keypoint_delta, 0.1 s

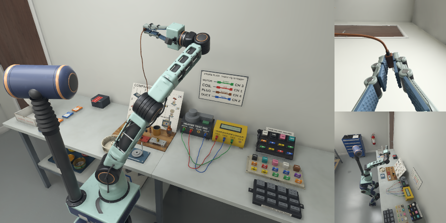R -89 169 1008, -84 -12 53, -5 -95 -29, 13. Base. Camera 909, 0 53 85, 100 0 0

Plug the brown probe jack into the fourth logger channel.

R500500500500488497502513504 B500466500
